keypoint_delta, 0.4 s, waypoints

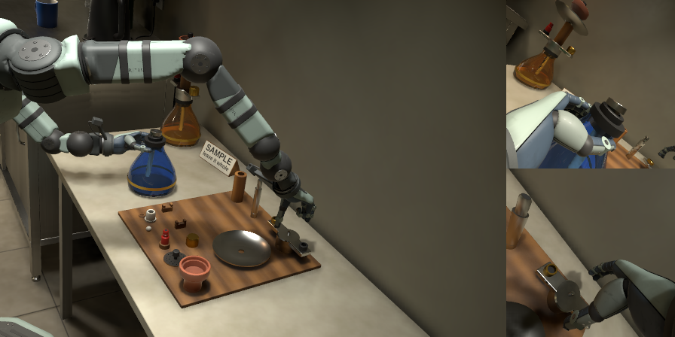R 210 740 1165, 0 100 -1, 83 0 56, 76, tips 12 -5 104, 20 84 105, 5 83 105, -9 34 55. L -165 709 1402, 92 -1 -40, -40 1 -92, 46, tips 16 -4 104, 18 -61 105, 4 -64 105, -10 -72 102. Base. Camera 834, 7 46 88, 99 -15 0

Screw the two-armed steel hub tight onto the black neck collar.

R500501501505499503497499498t500500500i500499500m500500500r500500500 L500504501506503514493504486t500455488i499523492m500511496r500506500 B500500500
